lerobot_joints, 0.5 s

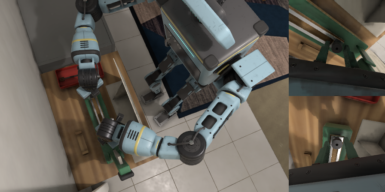R joints 95 22 -86 86 -102 88 144, 514 -85 105, 0 1 -100, -98 -18 0, 36. L joints 112 22 -111 78 -84 72 -115, 557 137 105, 0 2 -100, -18 98 2, 36. Torso joints 464. Base. Camera 637 288 1264, -27 -19 -94, -83 55 12
{"right_j1.pos": 95.4, "right_j2.pos": 22.1, "right_j3.pos": -85.9, "right_j4.pos": 86.5, "right_j5.pos": -102.3, "right_j6.pos": 87.8, "right_j7.pos": 143.7, "right_grip.pos": 33, "left_j1.pos": 111.9, "left_j2.pos": 22.4, "left_j3.pos": -110.7, "left_j4.pos": 78.1, "left_j5.pos": -83.9, "left_j6.pos": 72.2, "left_j7.pos": -115.5, "left_grip.pos": 33, "t1.pos": 464.1, "forward.pos": 0.0, "left.pos": 0.0, "turn_left.pos": 0.0}

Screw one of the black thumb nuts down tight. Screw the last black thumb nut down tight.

{"right_j1.pos": 98.3, "right_j2.pos": 22.3, "right_j3.pos": -89.9, "right_j4.pos": 86.6, "right_j5.pos": -99.3, "right_j6.pos": 84.9, "right_j7.pos": 82.6, "right_grip.pos": 33, "left_j1.pos": 113.3, "left_j2.pos": 21.7, "left_j3.pos": -113.1, "left_j4.pos": 77.9, "left_j5.pos": -82.0, "left_j6.pos": 71.0, "left_j7.pos": -54.3, "left_grip.pos": 33, "t1.pos": 464.0, "forward.pos": -0.1, "left.pos": 0.1, "turn_left.pos": 0.0}
